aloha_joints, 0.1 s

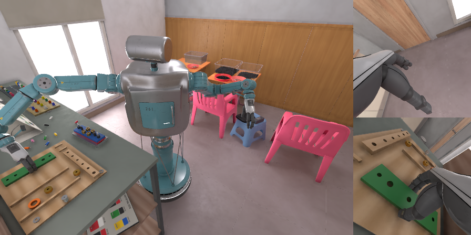R joints -40 113 -2 54 2 67 68, 433 -603 22, 0 0 -100, 60 80 0, 55, tips 15 11 125, 23 80 125, 7 80 125. L joints -42 19 88 124 90 -88 -37, 145 540 49, 0 0 -100, -100 0 0, 96, tips 15 12 123, 21 -106 124, 4 -106 125. Torso joints 217. Base. Camera 1018 97 676, -83 1 -56, 3 100 -1
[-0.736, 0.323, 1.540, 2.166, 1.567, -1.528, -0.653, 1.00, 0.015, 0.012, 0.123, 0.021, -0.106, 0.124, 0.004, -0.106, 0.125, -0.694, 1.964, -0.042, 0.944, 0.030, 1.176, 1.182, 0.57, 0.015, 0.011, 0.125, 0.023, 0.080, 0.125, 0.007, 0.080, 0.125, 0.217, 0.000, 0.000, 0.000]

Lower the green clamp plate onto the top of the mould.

[-0.736, 0.323, 1.541, 2.167, 1.567, -1.529, -0.652, 1.00, 0.015, 0.012, 0.123, 0.021, -0.106, 0.124, 0.004, -0.106, 0.125, -0.699, 1.966, -0.040, 0.943, 0.030, 1.175, 1.183, 0.39, 0.017, 0.042, 0.118, 0.023, 0.063, 0.122, 0.006, 0.064, 0.121, 0.217, 0.000, 0.000, 0.000]
